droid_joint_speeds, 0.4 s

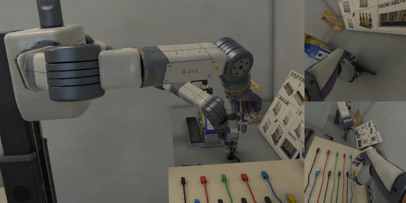R joints 101 63 -104 92 119 -57 -44, 560 -280 274, 0 -1 -100, 42 91 -1, 35, tips 14 21 124, 24 72 125, 6 72 125, -10 40 66, -22 39 60. L joints 63 18 -88 72 35 -95 121, 612 147 31, 0 0 -100, -47 -88 1, 27, tips 15 -26 125, 24 -67 126, 7 -68 125, -10 -40 66, -21 -39 59. Torso joints 721. Base. Camera 402 -1110 587, -5 96 -26, 100 3 -9

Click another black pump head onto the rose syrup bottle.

[0.00, 0.00, 0.00, 0.00, 0.00, 0.00, 0.00, 0.63, 0.000, 0.000, 0.000, 0.000, 0.000, 0.000, 0.000, 0.000, 0.000, 0.000, 0.000, 0.000, 0.000, 0.000, 0.000, -0.03, -0.02, 0.00, -0.05, -0.02, 0.04, 0.00, 0.94, 0.002, -0.015, -0.006, -0.001, 0.007, -0.004, -0.002, 0.009, -0.003, 0.000, 0.000, -0.003, -0.001, -0.002, -0.003, 0.000, 0.000, 0.000, 0.000]
